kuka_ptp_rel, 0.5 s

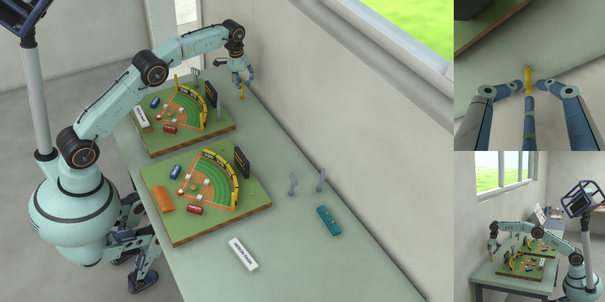R joints 4 40 41 -3 78 -22, 669 -58 86, 15 -7 -99, 94 33 12, 27, tips 0 -21 147, 19 11 147, -19 11 147. Torso joints 109. Base. Camera -220 -1094 1154, 41 53 -74, 78 -62 -1

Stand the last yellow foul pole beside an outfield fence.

PTP_REL {A1 -0.09, A2 -0.11, A3 4.99, A4 -0.10, A5 -4.88, A6 0.36}
GRIP(17.6)
SET_thumb({thumb_x 0.0, thumb_y 3.9, thumb_z 0.0})
SET_index({index_x -3.8, index_y -2.3, index_z 0.0})
SET_middle({middle_x 4.1, middle_y -2.5, middle_z 0.1})
